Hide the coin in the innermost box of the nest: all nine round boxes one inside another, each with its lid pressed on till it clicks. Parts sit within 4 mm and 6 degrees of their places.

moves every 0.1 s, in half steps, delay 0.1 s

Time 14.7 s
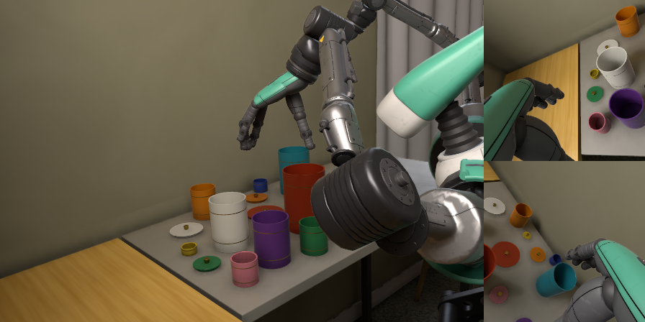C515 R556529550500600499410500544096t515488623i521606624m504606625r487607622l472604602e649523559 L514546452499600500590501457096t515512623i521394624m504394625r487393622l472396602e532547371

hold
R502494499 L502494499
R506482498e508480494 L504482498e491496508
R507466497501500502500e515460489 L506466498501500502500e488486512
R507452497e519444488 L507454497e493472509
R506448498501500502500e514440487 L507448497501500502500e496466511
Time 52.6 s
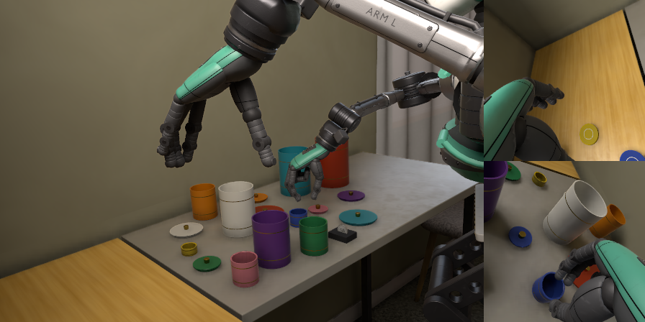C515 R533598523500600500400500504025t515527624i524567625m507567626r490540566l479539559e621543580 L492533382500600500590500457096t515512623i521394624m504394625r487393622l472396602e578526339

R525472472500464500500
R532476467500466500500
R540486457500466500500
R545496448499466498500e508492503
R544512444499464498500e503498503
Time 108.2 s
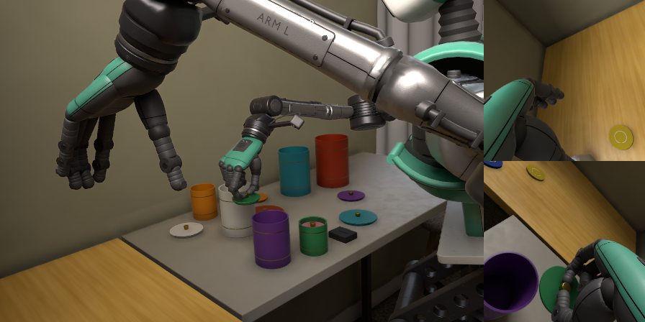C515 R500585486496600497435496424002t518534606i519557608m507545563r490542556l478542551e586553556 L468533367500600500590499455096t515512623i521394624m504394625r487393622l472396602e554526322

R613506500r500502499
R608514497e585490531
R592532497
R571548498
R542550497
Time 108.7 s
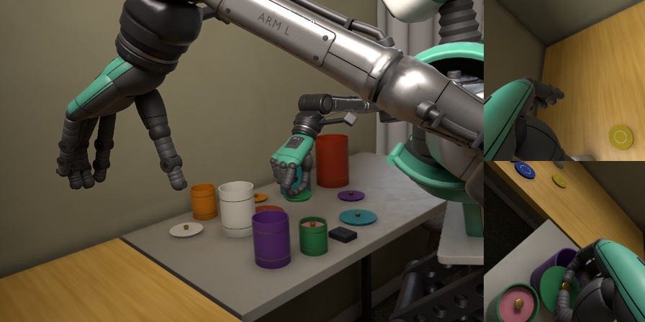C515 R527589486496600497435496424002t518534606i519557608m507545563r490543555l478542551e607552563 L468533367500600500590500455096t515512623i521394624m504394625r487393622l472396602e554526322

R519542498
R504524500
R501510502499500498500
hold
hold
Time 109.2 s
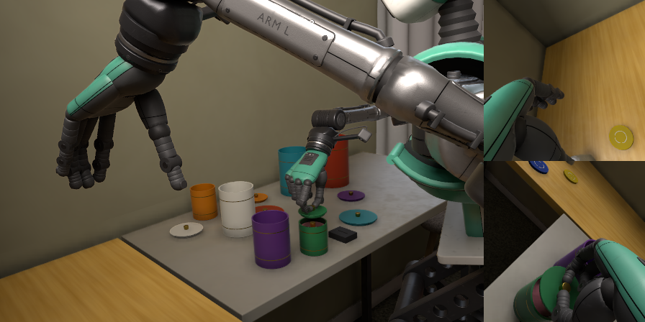C515 R531597486498600497435496424002t518534606i519557608m507545563r490543555l478542551e610553562 L468533367500600500590500455096t515512623i521394624m504394625r487393622l472396602e554526322

R500512500t501508496i501491495r500500501
R498526501503500501500t501513493i502487492
R498528501t502513493i503486491
R500522500t502515493i503485491
R502518499
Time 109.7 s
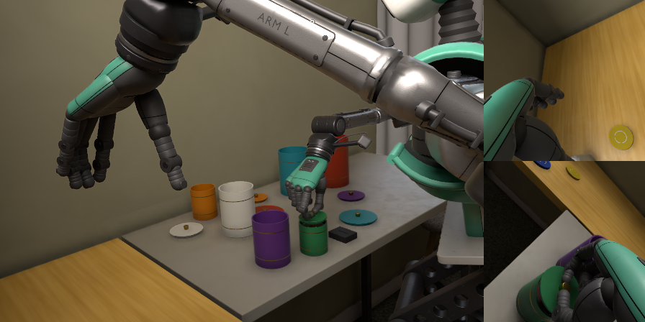C515 R531602486497600498435497424001t517535605i520557608m507545563r490543556l478542551e610555562 L468533367500600500590500455096t515512623i521394624m504394625r487393622l472396602e554526322

R500518500
R501522502
R501530502
R501530502
hold
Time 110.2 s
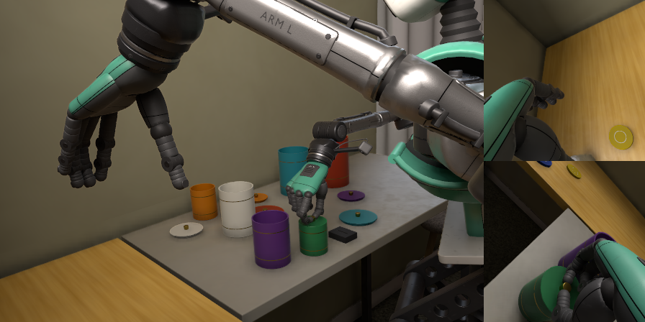C515 R531604486496600497436495424002t517535605i519557607m507545563r490543556l478542551e611556562 L469533367500600500590500455096t515512623i521394624m504394625r487393622l472396602e554526322

hold
R501518502
R501506502
R501494502
R499478503502502499500
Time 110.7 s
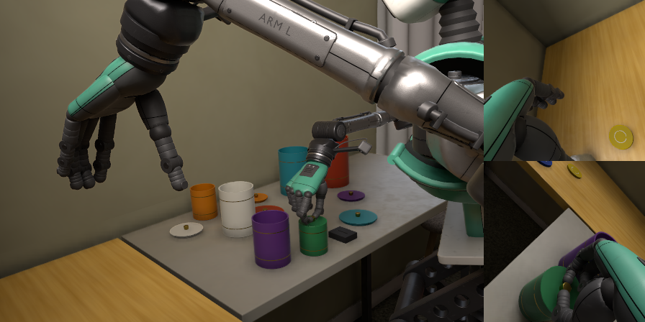C515 R531603486497600497436496424001t518535606i518557608m507545563r490543556l478542551e611556562 L468533367500600500590499455096t515512623i521394624m504394625r487393622l472396602e554527322

R493460514500510500500
R485444526500518500500
R477430543500524500500
R467422555500528500500e505462511
R461422562500532500500e503462512
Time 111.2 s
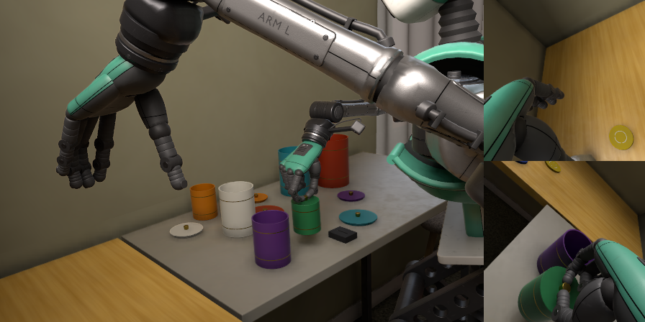C515 R526588495497600498423496436001t518535606i518557608m507545563r490543556l478542551e612549564 L468533367500600500590500455096t515512623i521394624m504394625r487393622l472396602e554526322

R460422563500532500500
R456426565500532500500
R448432568500534500500
R440442569500534500500
R433450568500534500500
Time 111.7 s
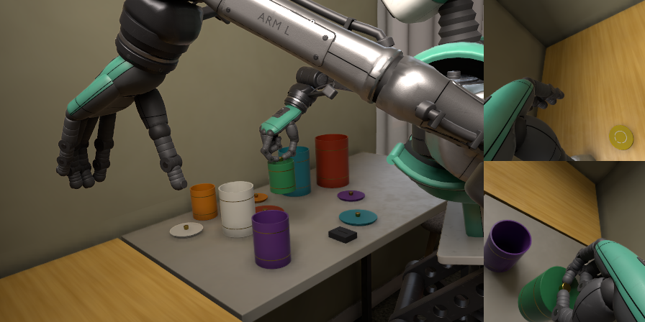C515 R513570513497600499407496462001t518535606i518557608m507545563r490543556l478542551e607543565 L468533367500600500590500455096t515512623i521394624m504394625r487393622l472396602e554526322

R426464566500534500500
R420476567501536502500
R416488568501536502500e447490488
R415498567501536502500
R415508565503534501500
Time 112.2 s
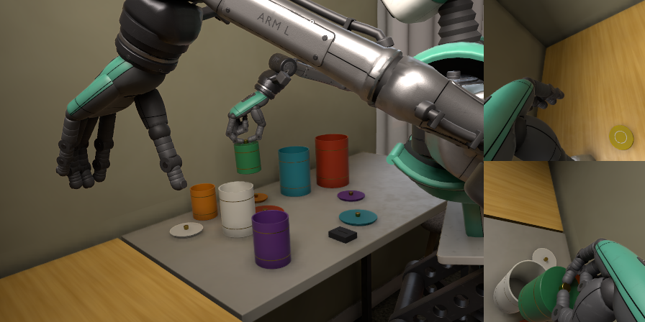C515 R491565531497600499400497494001t518535606i518557608m507545563r490543556l478542551e594541562 L468533367500600500590500455096t515512623i521394624m504394625r487393622l472396602e554526322

R414516563503534501500
R414522563501534502500
R416524562501534502500
R420530558503532501500
R430534550503528501500e445494463
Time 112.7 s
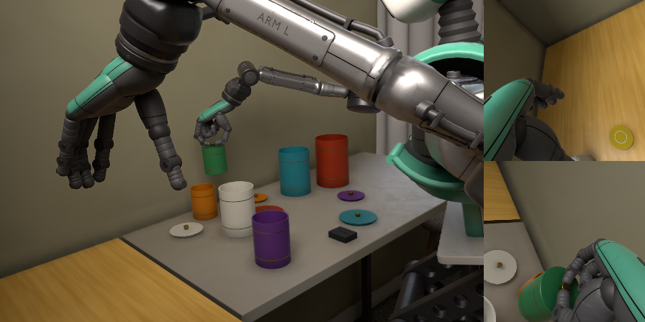C515 R469571548497600500403497525001t518535606i518557608m507545563r490543556l478542551e576541553 L468533367500600500590500455096t515512623i521394624m504394625r487393622l472396602e554526322

R450532535503520503500
R472528521503512503500
R489518509
R496506502501502502500
hold
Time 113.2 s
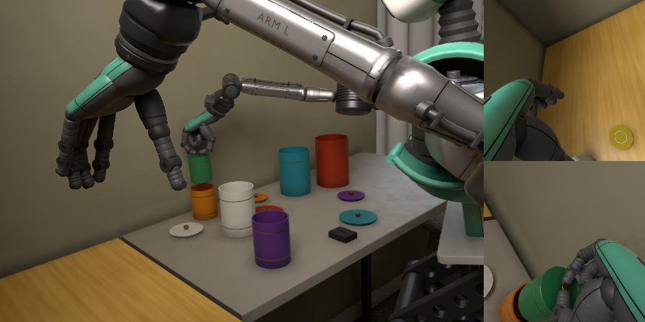C515 R461576553497600501406496535001t518535606i518557608m507545563r490543556l478542551e570541549 L468533367500600500590500455096t515512623i521394624m504394625r487393622l472396602e554526322

hold
hold
R503506501503500501500i504484490r500500499
R504512500503500503500
R503516501
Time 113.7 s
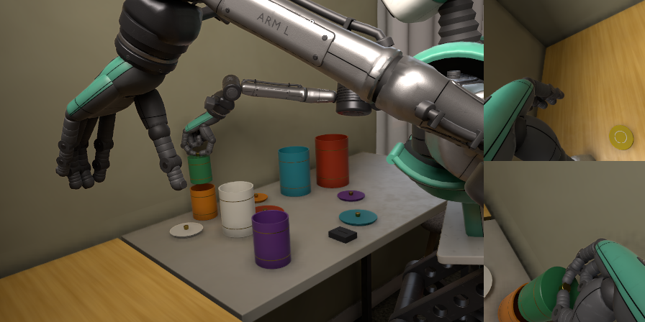C515 R462578553496600503406495535001t518535606i518557608m507545563r490543556l478542551e571542549 L468533367500600500590500455096t515512623i521394624m504394625r487393622l472396602e554526322

R500516500
R500518500
R502520499
R500528500
R501538502
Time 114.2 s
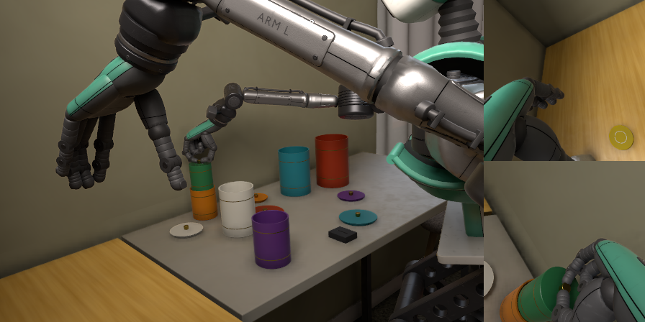C515 R462584553495600503406494535001t518535606i518557608m507545563r490543556l478542551e572545549 L468533367500600500590500455096t515512623i521394624m504394625r487393622l472396602e554526322

R501548502
R501552502
R500552500
R502548499
R502534499e502508499
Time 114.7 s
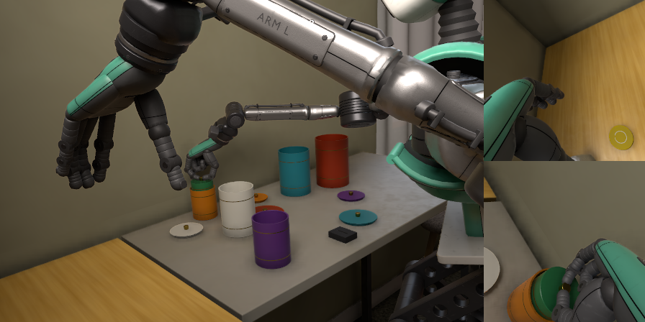C515 R462598554495600503406495535001t518535606i518557608m507545563r490543556l478542551e573551548 L468533367500600500590500455096t515512623i521394624m504394625r487393622l472396602e554526322

R500522500
R501508502
R502502499
hold
hold
